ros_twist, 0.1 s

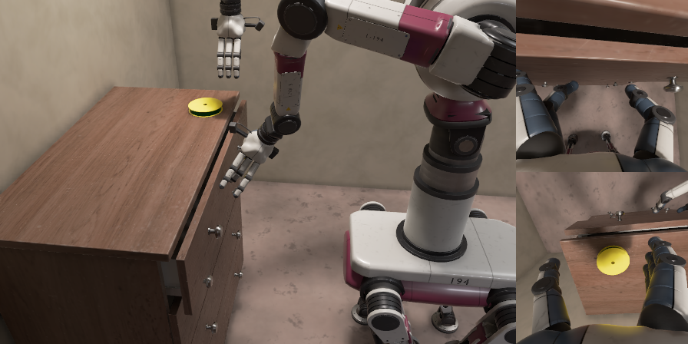R 638 -218 300, 0 -1 -100, 1 100 -1, 126, tips 0 -76 145, 23 74 147, 0 74 147, -23 74 147. L 596 9 79, 59 -16 -79, -9 -99 14, 71, tips 0 45 145, 23 -104 128, 0 -44 147, -23 -102 129. Camera 380 1049 755, 13 -83 -55, -99 -14 -2

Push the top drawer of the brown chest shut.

right_twist: {linear: {x: 0.000, y: 0.000, z: 0.000}, angular: {x: 0.00, y: 0.00, z: 0.00}}
right_gripper: {position: 0.126}
right_thumb: {thumb_x: 0.000, thumb_y: 0.000, thumb_z: 0.000}
right_index: {index_x: 0.000, index_y: 0.000, index_z: 0.000}
right_middle: {middle_x: 0.000, middle_y: 0.000, middle_z: 0.000}
right_ring: {ring_x: 0.000, ring_y: 0.000, ring_z: 0.000}
left_twist: {linear: {x: 0.021, y: 0.002, z: 0.000}, angular: {x: 0.00, y: 0.00, z: 0.00}}
left_gripper: {position: 0.072}
left_thumb: {thumb_x: 0.000, thumb_y: 0.000, thumb_z: 0.000}
left_index: {index_x: 0.000, index_y: 0.014, index_z: 0.003}
left_middle: {middle_x: 0.000, middle_y: 0.000, middle_z: 0.000}
left_ring: {ring_x: 0.000, ring_y: 0.000, ring_z: 0.000}
